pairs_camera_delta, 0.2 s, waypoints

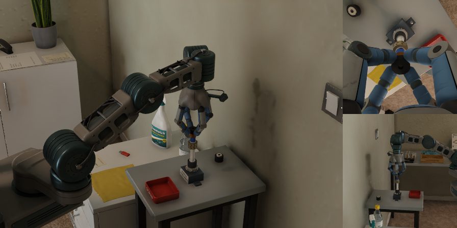R 75 50 1655, -1 88 47, -90 20 -39, 23, tips 0 -20 154, 22 0 156, 0 22 156, -20 0 155. Base. Camera 1028, 1 -88 -47

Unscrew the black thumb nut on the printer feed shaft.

position x=-3 y=-1 z=-2 rotation rx=+0.1 ry=-17.4 rz=-9.4 grip=-15 thumb thumb_x=+0 thumb_y=+18 thumb_z=-10 index index_x=-33 index_y=+0 index_z=-23 middle middle_x=+0 middle_y=-34 middle_z=-23 ring ring_x=+32 ring_y=+0 ring_z=-22 | base forward=+0 left=+0 turn_left=+0.0
